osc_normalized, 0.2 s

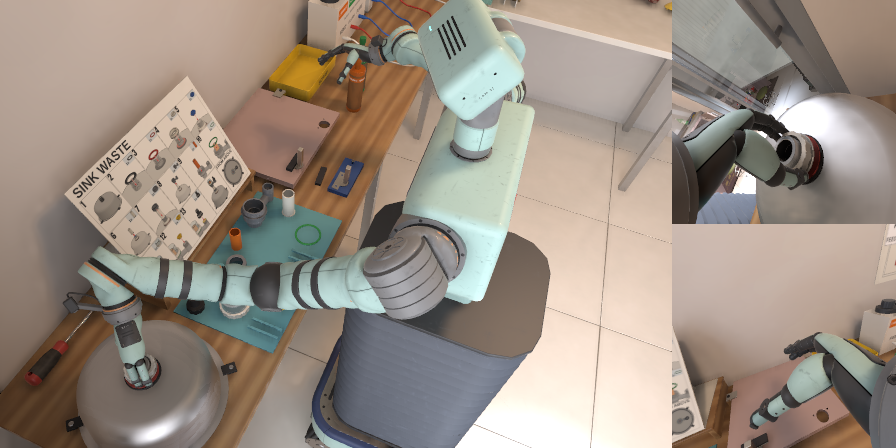R 421 -404 1057, 52 63 -57, 77 -64 0, 81, tips 13 -10 103, 18 89 104, 3 90 105. L 465 422 906, 0 0 -100, 76 -65 0, 51, tips 13 -8 105, 20 -71 105, 5 -71 105. Base. Camera 30 681 1839, 19 -61 -77, -93 -37 6

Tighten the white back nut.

[0.000, 0.000, 0.000, 0.000, 0.000, 0.000, -1.00, 0.000, 0.000, 0.000, 0.000, 0.000, 0.000, 0.000, 0.000, 0.000, -0.005, 0.004, -0.001, 0.002, 0.002, -0.166, 0.13, 0.000, -0.019, 0.000, 0.000, 0.012, 0.000, 0.000, 0.018, 0.000, 0.000, 0.000, 0.000]
